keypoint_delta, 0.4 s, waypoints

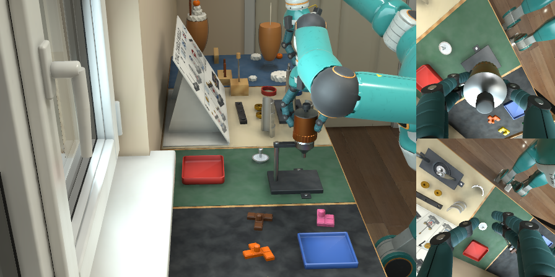R 236 585 1582, 10 99 -4, 65 -9 -76, 21, tips 0 -20 145, 12 18 146, -12 18 146. L 222 661 1361, 0 100 0, 82 0 -58, 49, tips 0 33 145, 12 -34 147, -12 -32 146. Base. Camera 836, -1 46 89, 100 2 0

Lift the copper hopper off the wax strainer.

R500500500497501504503500497t500500500i500500500m500500500 L500498501496500553504500449t500470490i500525493m500522494
